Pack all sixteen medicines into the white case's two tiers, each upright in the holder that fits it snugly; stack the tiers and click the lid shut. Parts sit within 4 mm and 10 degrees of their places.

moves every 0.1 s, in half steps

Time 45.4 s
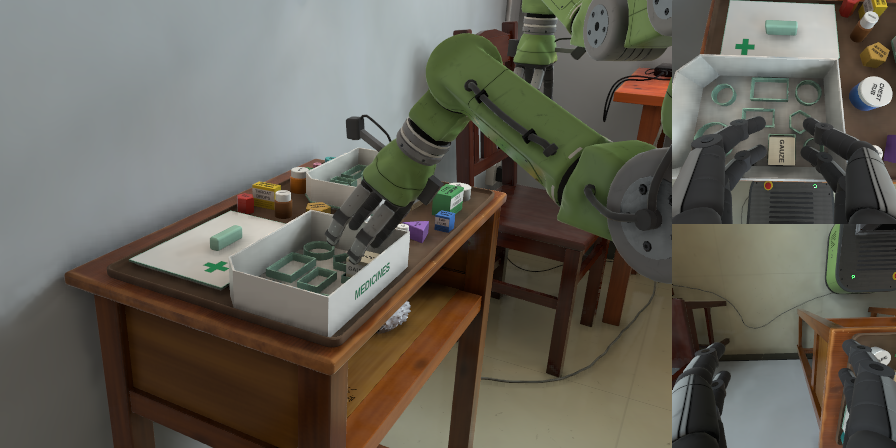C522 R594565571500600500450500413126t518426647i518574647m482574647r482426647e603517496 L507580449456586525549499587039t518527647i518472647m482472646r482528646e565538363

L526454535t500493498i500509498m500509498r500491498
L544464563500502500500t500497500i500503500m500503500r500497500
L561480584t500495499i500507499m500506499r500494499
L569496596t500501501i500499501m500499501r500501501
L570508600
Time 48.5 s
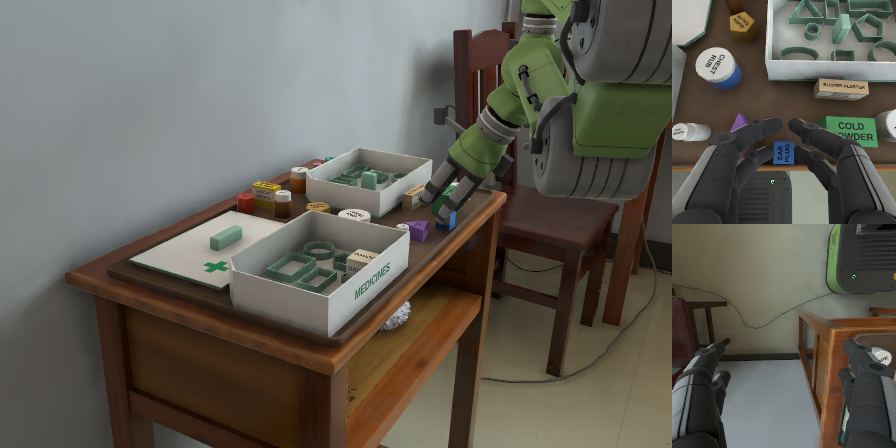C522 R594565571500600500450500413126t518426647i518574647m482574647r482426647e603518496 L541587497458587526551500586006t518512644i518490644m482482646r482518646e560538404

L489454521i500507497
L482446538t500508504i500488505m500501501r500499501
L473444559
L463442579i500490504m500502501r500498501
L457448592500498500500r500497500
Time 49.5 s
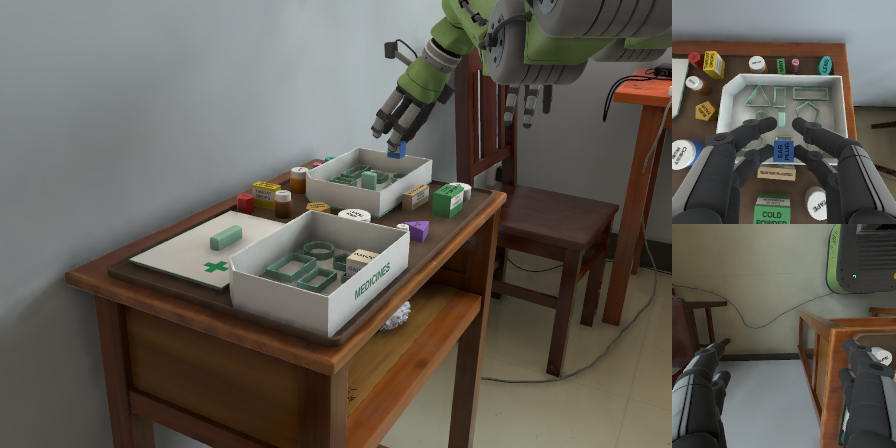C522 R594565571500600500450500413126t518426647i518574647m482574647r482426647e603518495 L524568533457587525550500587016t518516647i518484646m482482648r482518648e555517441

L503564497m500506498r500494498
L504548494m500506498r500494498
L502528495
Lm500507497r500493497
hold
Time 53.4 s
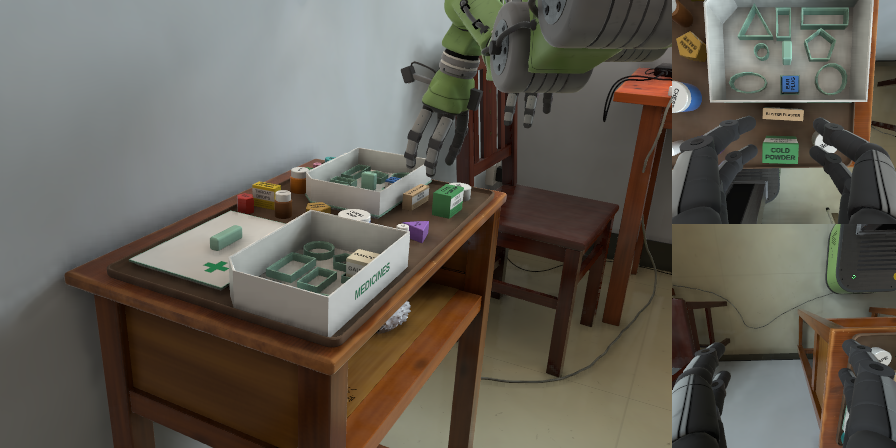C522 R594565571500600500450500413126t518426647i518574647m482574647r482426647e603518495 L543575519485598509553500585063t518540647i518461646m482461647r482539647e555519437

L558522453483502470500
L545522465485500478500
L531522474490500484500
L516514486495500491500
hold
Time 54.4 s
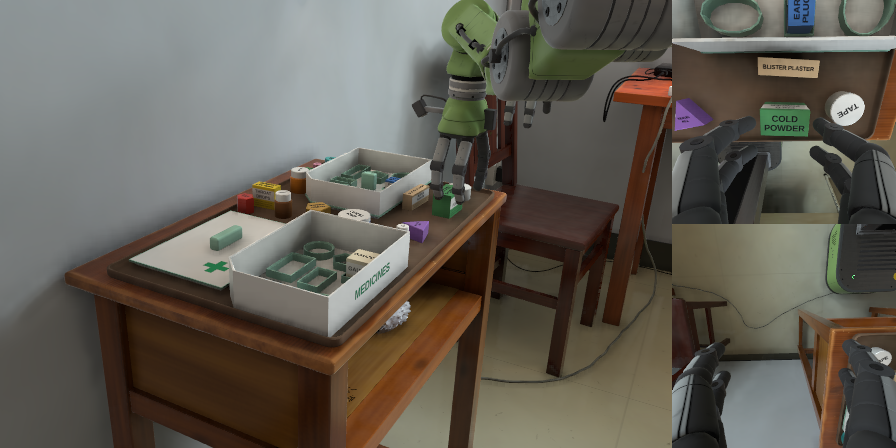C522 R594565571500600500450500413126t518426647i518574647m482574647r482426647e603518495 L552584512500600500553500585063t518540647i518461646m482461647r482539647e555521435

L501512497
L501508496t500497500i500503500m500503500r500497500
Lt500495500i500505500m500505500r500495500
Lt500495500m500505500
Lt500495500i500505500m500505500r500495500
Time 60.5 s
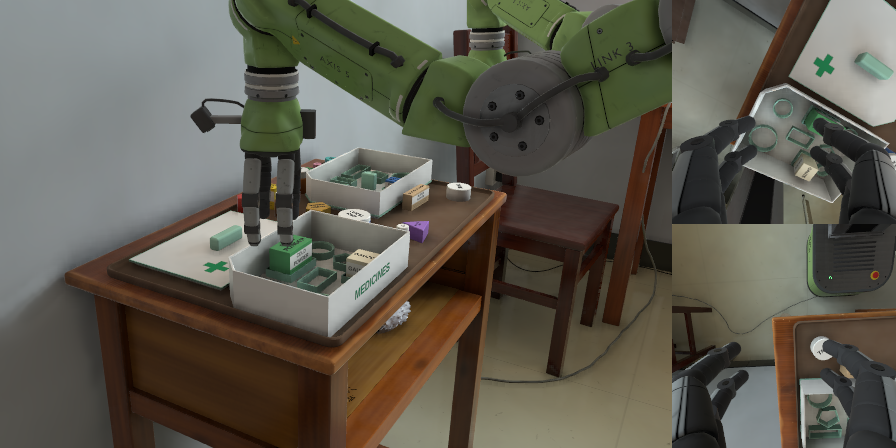C522 R566570545508600496448500415089t518445647i518550647m482550647r482450647e598521482 L481570434500600500498500600064t518540647i518460647m482460646r482540646e542526391

R414520421496504495500t500507500i500496500m500496500r500504500e484506480 L471490438498446501500
R416524420494502496500t500508500i500497500m500497500r500503500 L471492438498446501500
R419526423494502496500t500500499i500494500m500494500r500506500 L470492436500448500500
R427528433496502495500t500510500i500477497m500477497r500523497 L472492440500450500500
R439530443497502497500t500502500i500500499m500500499r500500499 L473490444498452501500
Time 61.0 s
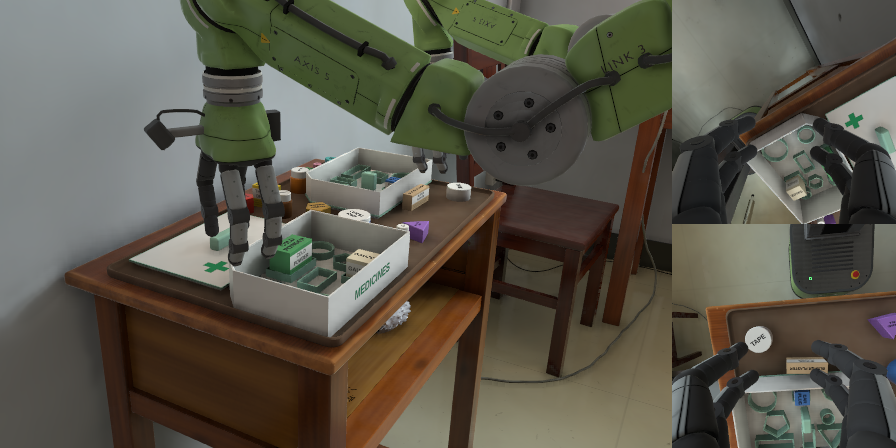C522 R544577525514599492446501416063t518455647i518534646m482534646r482466646e593524479 L472568418500600501451500587064t518540647i518460647m482460646r482540646e540527388

R455532459497502499500t500502500i500506500m500506500r500494500 L478486453498460501500
R471530474497502499500 L484482463498470501500
R487518488 L492486479500482500500
Ri500502500m500502500r500498500
hold
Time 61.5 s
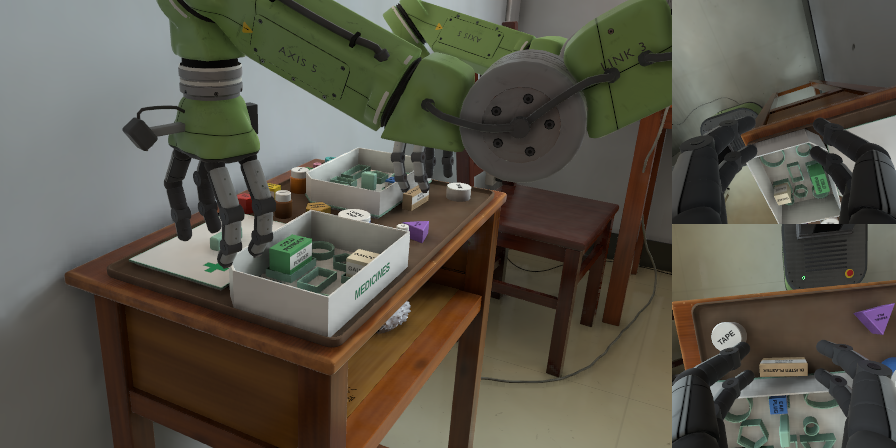C522 R539582521515598491445501417074t518455647i518544647m482544647r482456647e590527479 L469565411500600500435500576064t518540647i518460647m482460646r482540646e538526386

hold
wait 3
R503500501 L503500501
hold
hold
L500500500
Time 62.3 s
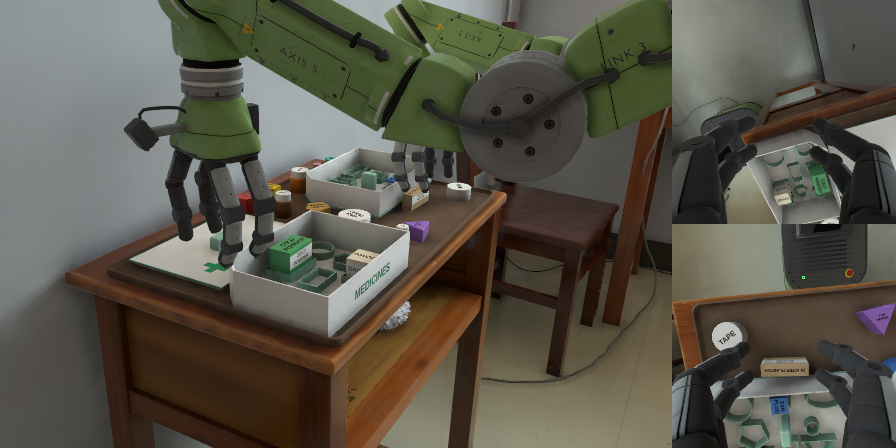C522 R539583521515598491445500417074t518455647i518545647m482545647r482455647e590527479 L469565412500600500435500576064t518540647i518460647m482460646r482540646e538526386

hold
R500504500
R500516500498500501500
R500522500
R500520500
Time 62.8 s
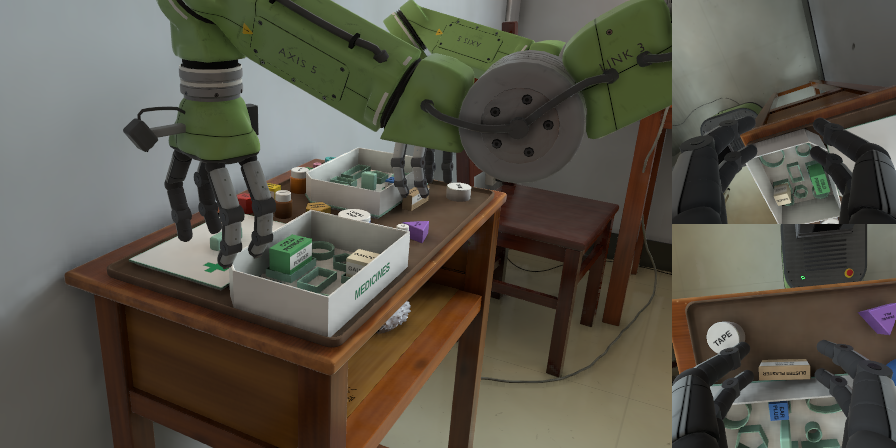C522 R539586521515598490445500417074t518455647i518545647m482545647r482455647e590528479 L469565412500600500435500576064t518540647i518460647m482460646r482540646e538526387

R502514499
R501510497
R501504497501500502500t500505500i500495500m500495500r500505500
R502500499
Rt500505500i500495500m500495500r500505500
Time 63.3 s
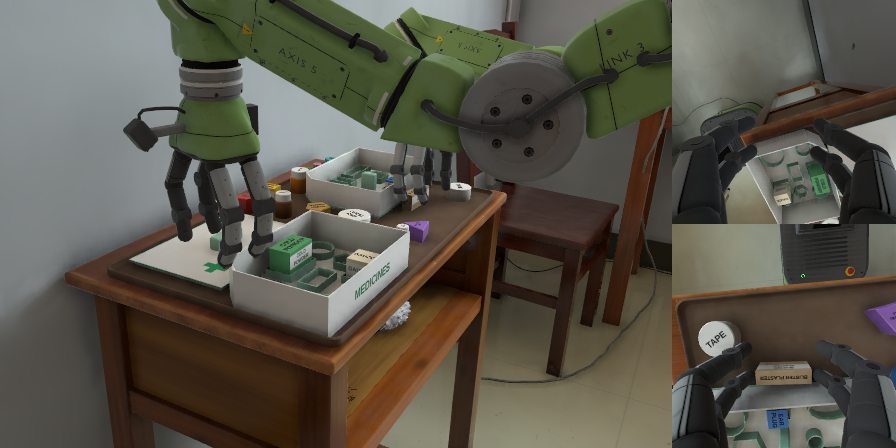C522 R539588521514599490445499417067t518458647i518542647m482542647r482458647e590530479 L469565412500600500435500576064t518540647i518460647m482460646r482540646e538526387

Rt500501500i500499500m500499500r500501500
Rt500505499i500493499m500493499r500507499
Rt500509499i500486498m500485498r500515498
Rt500514497i500479496m500478496r500522496
Rt500498501i500503501m500498501r500502501
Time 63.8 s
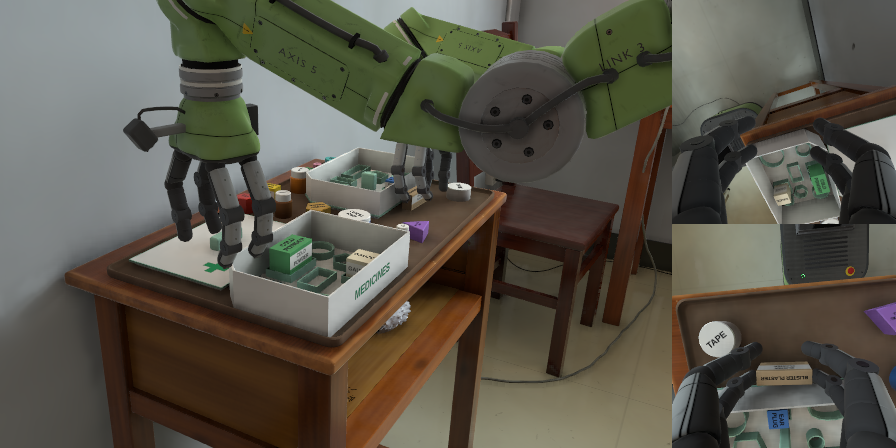C522 R539588521514599490445499417042t518469645i518527645m482538646r482462646e590530479 L469565412500600500435500576064t518540647i518460647m482460646r482540646e538526387

R502490499
R502472499m500498500r500502500
R502450499t500498500
R501430497m500496500r500504500
R496418506m500496500r500504500
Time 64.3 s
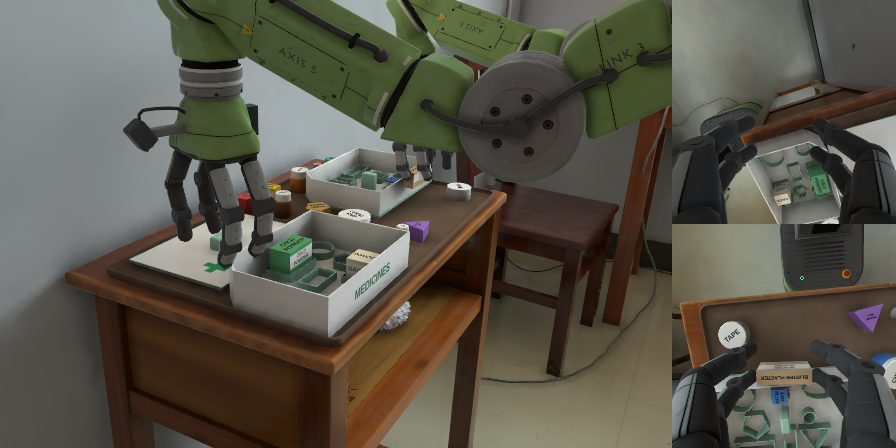C522 R539576521514599490445499417058t518463647i518537647m482539647r482461647e590525479 L469565412500600500435500576064t518540647i518460647m482460646r482540646e538526387

R485410518501498497500
R468434541505498496500m500495499r500505499
R445484571509496495500e434454552 Le498502501
R430524589510496492500m500494499r500506499 Le500496500
R427542591511496494500
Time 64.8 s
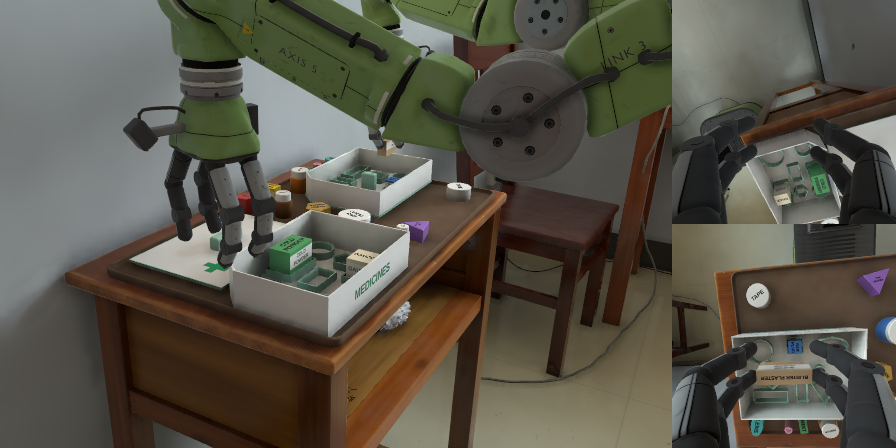C522 R526569538520598496448507415058t518463647i518537647m482539647r482461647e576513490 L469565412500600500435500576064t518540647i518460647m482460646r482540646e538526387

R436546581509494497500m500494499
R448540568510496498500m500493499r500507499
R462536552509498501500
R473532536507498502500
R484522521505498502500m500493499r500507499
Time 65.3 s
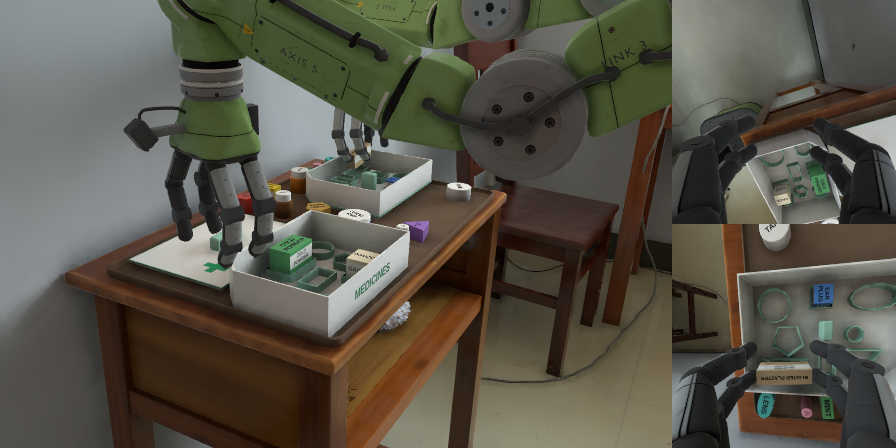C522 R514579553523597502450513414058t518463647i518537647m482539646r482461647e561512503 L469565412500600500435500576064t518540647i518460647m482460646r482540646e539526386

R494510506m500492499r500508499
hold
hold
Rm500491499r500509499
R500500500
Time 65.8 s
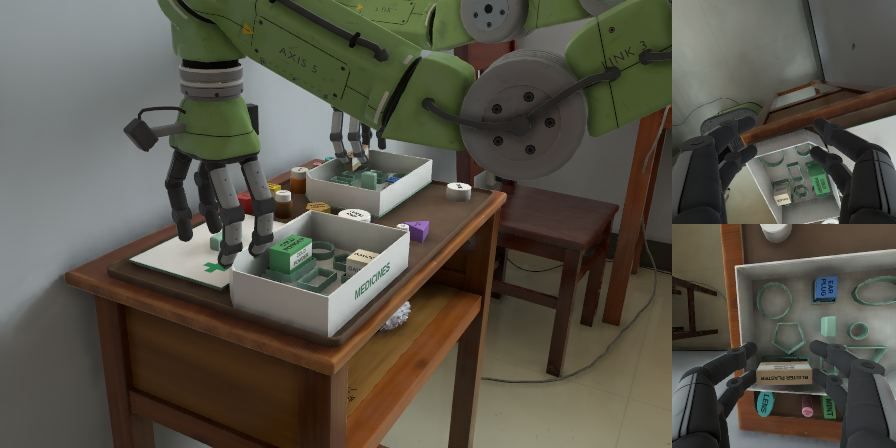C522 R514580553522598503451514414058t518463647i518537647m482539646r482461646e560512503 L469565412500600500435500576064t518540647i518460647m482460646r482540646e539526386

R502504499503498503500
R501510497m500490499
R501514497r500510499
R501514497
R504514499
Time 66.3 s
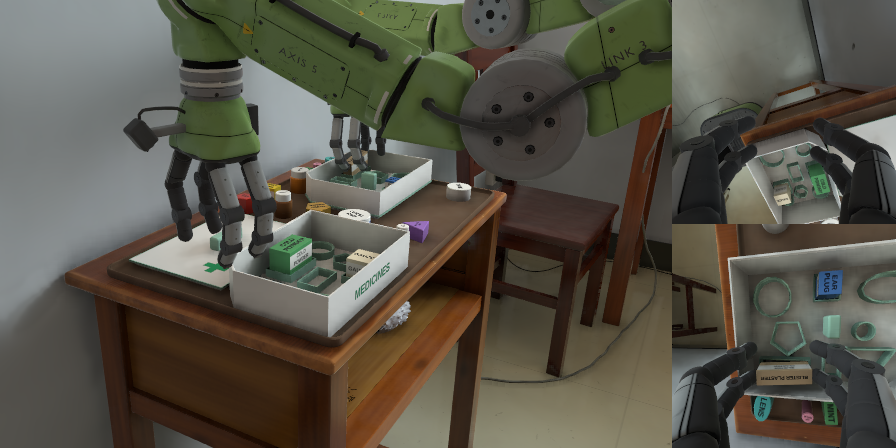C522 R513583553520598505451514414058t518463647i518537647m482539646r482461646e561514502 L469565412500600500435500576064t518540647i518460647m482460646r482540646e539526386

R502508499t500495500i500506500m500495500r500505500
Rm500496500r500504500
Rm500497500r500504500
Rt500498500m500497500r500503500
Rm500498500
Rr500502500
Rm500499500
Rr500501500
Rm500499500
Rm500500499r500500499
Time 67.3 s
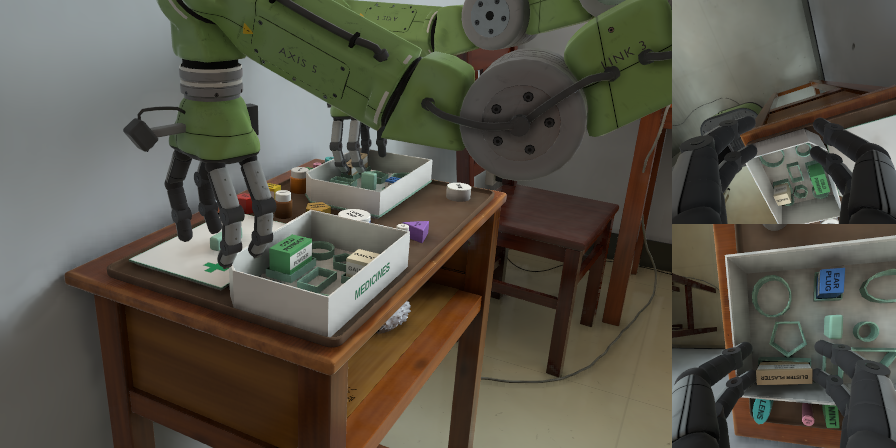C522 R514585554520598505451514414069t518458647i518542647m482540647r482460647e561514502 L469565412500600500435500576064t518540647i518460647m482460646r482540646e539526386

hold
Rm500501500r500499500
Rr500499500
Rm500501500r500499500
Rm500501500r500499500
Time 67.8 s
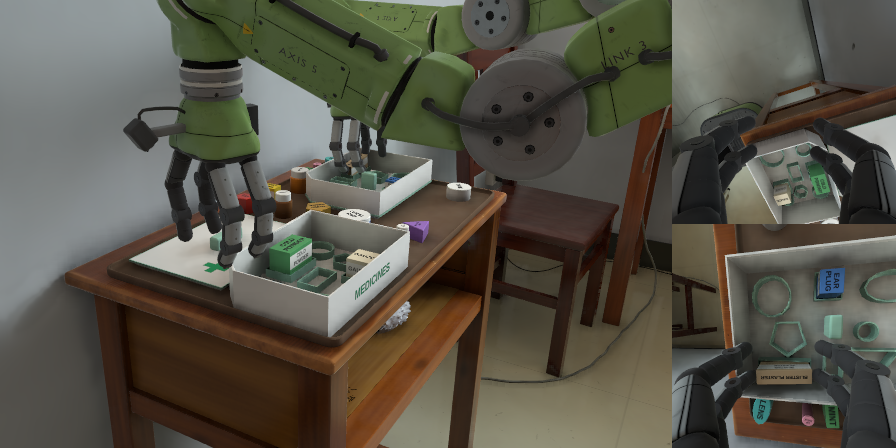C522 R514585554520598505451514414069t518458647i518542647m482541647r482459646e561514502 L469565412500600500435500576064t518540647i518460647m482460646r482540646e539526386

Rr500499500
Rm500501500
hold
hold
hold
hold
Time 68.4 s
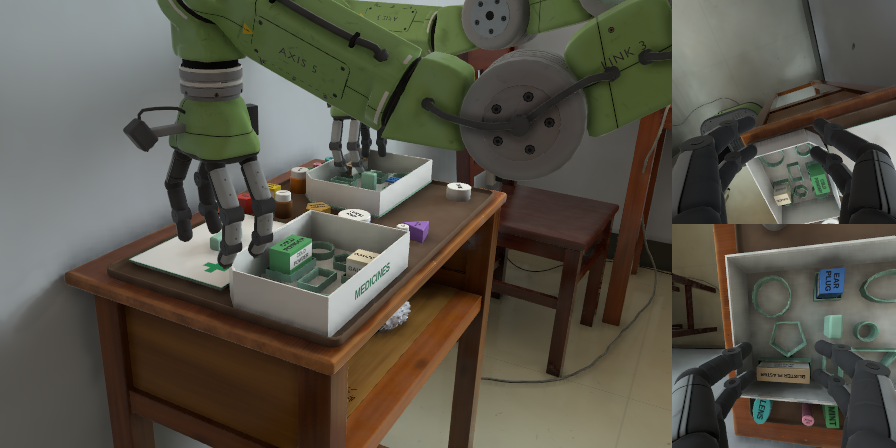C522 R514585554520598505451514414069t518457647i518542647m482542646r482458646e561514502 L469565412500600500435500576064t518540647i518460647m482460646r482540646e539526386

R501484497
R500466500501502502500t500503500i500497500m500497500r500503500
R495450510502504506500t500508500i500492500m500491500r500508500
R485446524504506511500t500512500i500488500m500488500r500512500
R467466548506512523500t500512500i500488500m500488500r500512500
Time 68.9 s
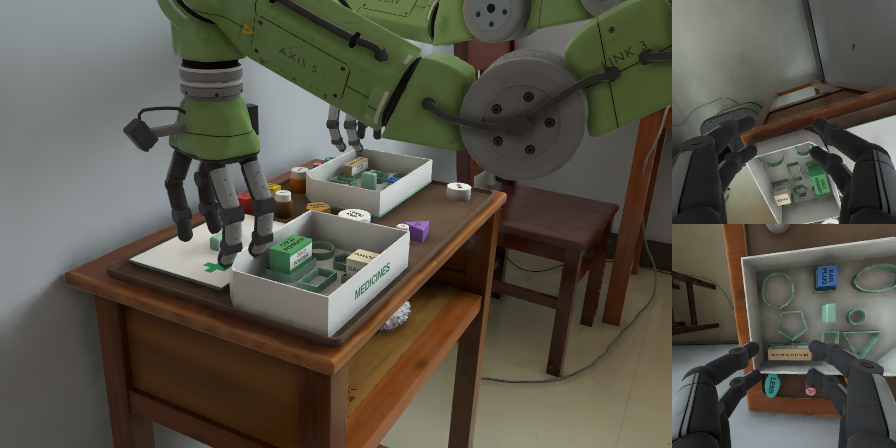C522 R510574558514599506447513416050t518467647i518534647m482533647r482467646e561512503 L469565412500600500435500576064t518540647i518460647m482460646r482540646e539526386

R453496568508520533500t500501500i500498500m500498500r500502500
R453522570508520533500t500505499i500492499m500492499r500508499
R459536562507516531500t500503500i500497500m500498500r500502500
R470540545505514526500t500505500i500495500m500495500r500505500
R481534528504510518500t500502500i500496500m500496500r500504500
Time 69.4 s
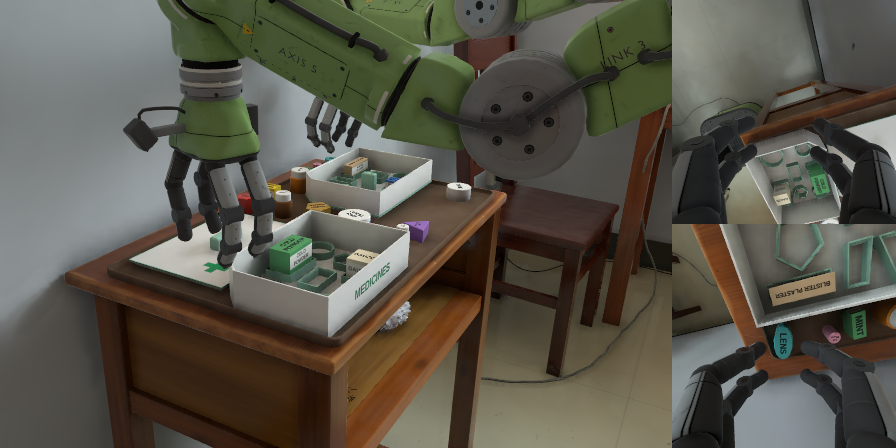C522 R499582574490599511433501426037t518474646i518526647m482526646r482474646e560512512 L469565412500600500435500576064t518540647i518460647m482460646r482540646e539526386

R490520512503504509500t500508498i500487497m500487497r500512497 L503498497
Rt500502500i500497500m500498500r500502500
Rt500499501i500503501m500503501r500497501
Rt500497501
hold
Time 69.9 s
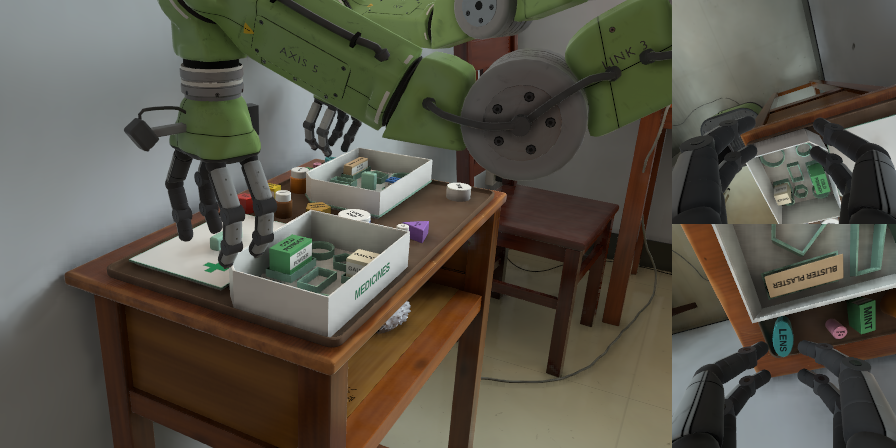C522 R498584575487598512432500427033t518475647i518524647m482524647r482476646e560512513 L469565412500600500435500576064t518540647i518460647m482460646r482540646e539526386

hold
R504510499
R504522501498500501500
R502524499
R500516500
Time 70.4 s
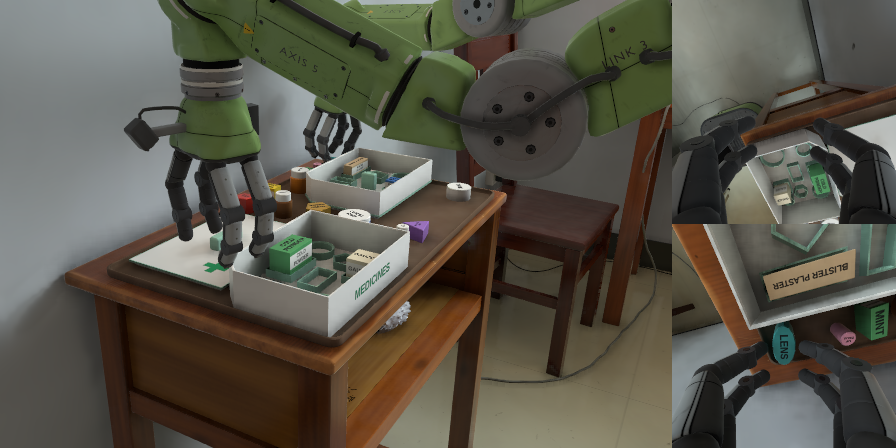C522 R498588575487599511432499427034t518475647i518525647m482525647r482475647e559511514 L469565412500600500435500576064t518540647i518460647m482460646r482540646e539526386

R503512497
R501504497t500503500i500497500m500497500r500503500
R501502497t500505500i500494500m500495500r500505500
Rt500505500m500495500
Rt500505500i500494500m500495500r500505500
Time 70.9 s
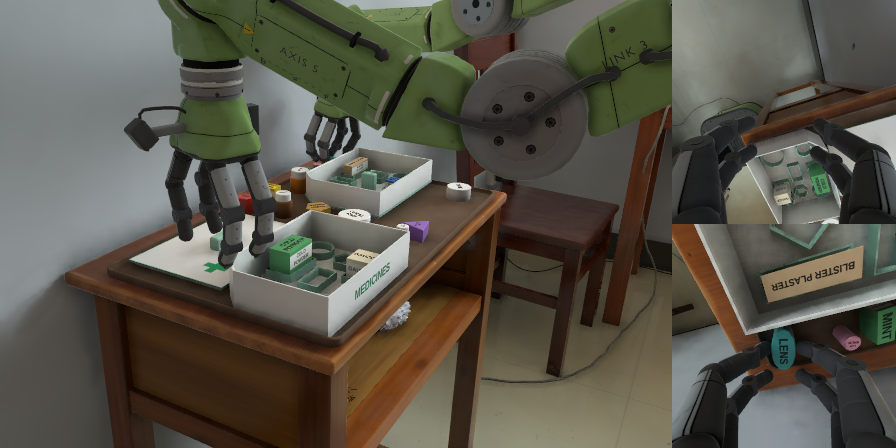C522 R498590575487599511432499427025t518480647i518520647m482520647r482479647e559511514 L469565412500600500435500576064t518540647i518460647m482460646r482540646e539526386

Rt500501500i500498500m500499500r500501500
Rt500505498i500491497m500493498r500507498
Rt500510496i500484494m500486495r500514495
Rt500514494i500479491m500482492r500518492
R503494497t500513495i500481492m500487494r500512494
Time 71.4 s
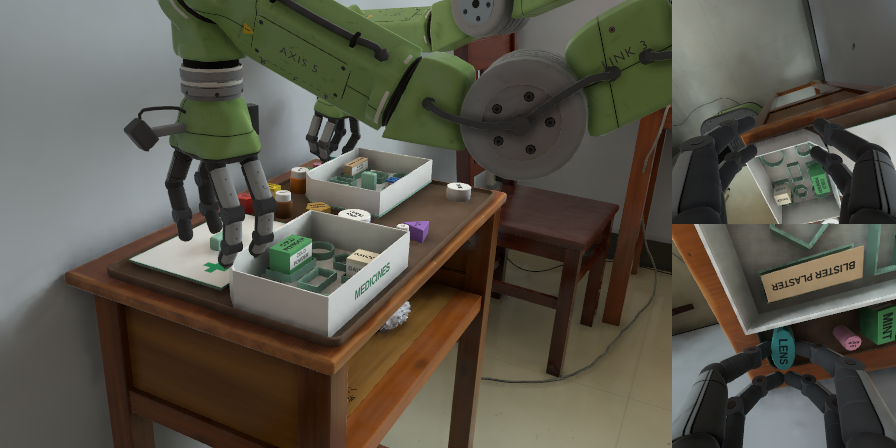C522 R498590575487599511432499427021t518481646i518518646m482506642r482494641e559511514 L469565412500600500435500576064t518540647i518460647m482460646r482540646e539526386

R503480497t500515495i500479492m500492497r500508497
R502464499
R502442499
R502428495502502499500
R506418483503512497500t500513495i500480492m500495498r500505498
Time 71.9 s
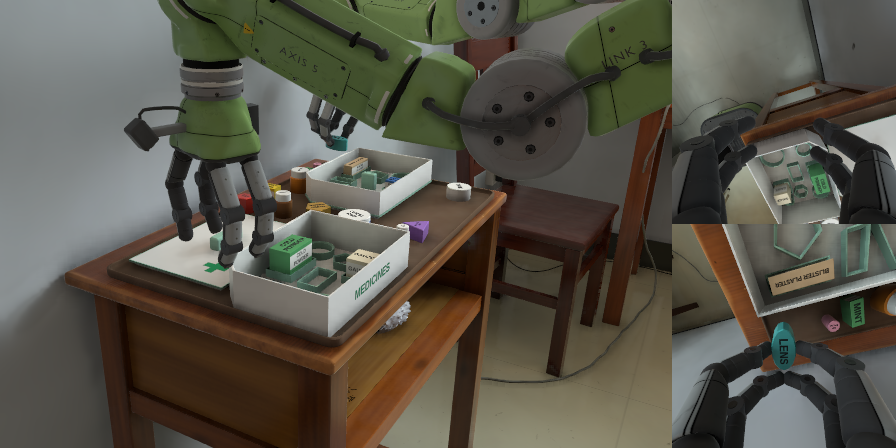C522 R498577574487598513431500428021t518482646i518519647m482506642r482494642e561512512 L469565412500600500435500576064t518540647i518460647m482460646r482540646e539525386

R512418464502524495500t500512496i500482494m500496499r500503499
R519442442504538492500t500511496i500483494m500498499r500502499
R525474427507550489500t500510496i500484494m500498499
R527496422506556487500t500509497i500485495m500499500r500501500
R526508420504556488500i500486495m500501500r500500501
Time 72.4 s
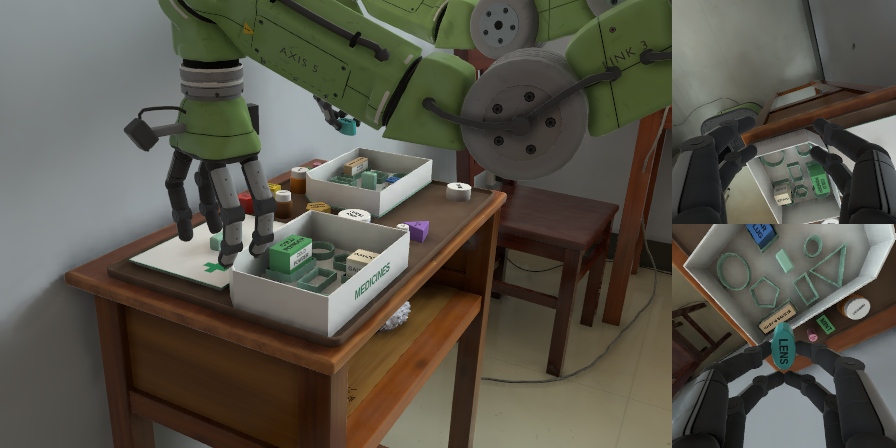C522 R504567558502598520408509462021t518481647i518519647m482507643r482493643e563517500 L469565412500600500435500576064t518540647i518460647m482460646r482540646e539525386

R526518420503556486500
R527522422501556485500t500508497i500487496r500499500
R526524425501558485500i500488496
R528528424499558485500m500501500
R526532425497554486500t500509497i500487496m500499500r500501500
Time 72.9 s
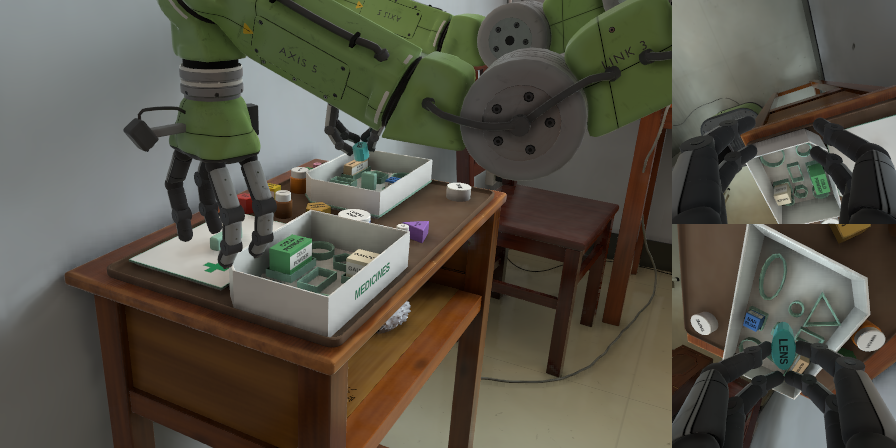C522 R512573537523596514403521513022t518481647i518519647m482508643r482492643e564521490 L469565412500600500435500576064t518540647i518460647m482460646r482540646e539525386

R525532429497552486500t500510496i500485495m500497499r500503499
R522530439498546488500t500511496i500484494m500496499
R520526450497538492500m500497499
R516524462496528495500t500510497i500485495m500499500
R511520472496520495500t500509497i500486495r500501499e499498498
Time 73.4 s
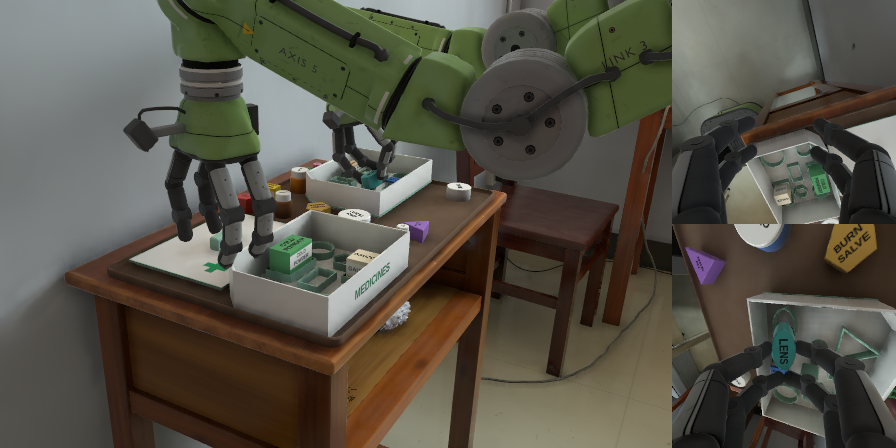C522 R517581523534594502416530545021t518481647i518519647m482507643r482493643e565524487 L469565412500600500435500576064t518540647i518460647m482460646r482540646e539526386

R507512485i500487496m500501500r500500499e498494501
Rt500508497i500488496m500502500r500499500
Rr500498501
Ri500487495m500499500r500500501
Rt500511496i500484494m500496499r500503499
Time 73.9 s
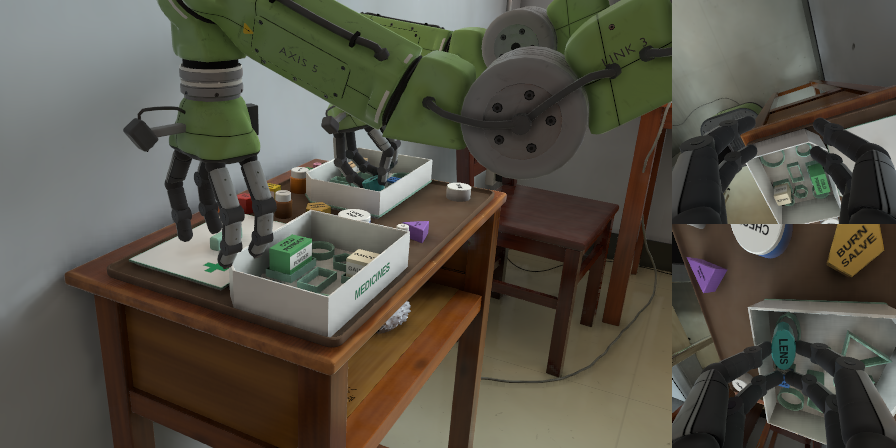C522 R517582522535594500417531547022t518481647i518519647m482508643r482491643e564523487 L469565412500600500435500576064t518540647i518460647m482460646r482540646e539525386

R502506499r500504498
R500514500m500498499
R500516500t500510496i500486495m500500499r500501499
R500510500t500507498i500490497m500501500r500501500
R502504499t500502499i500496499m500499500r500500501
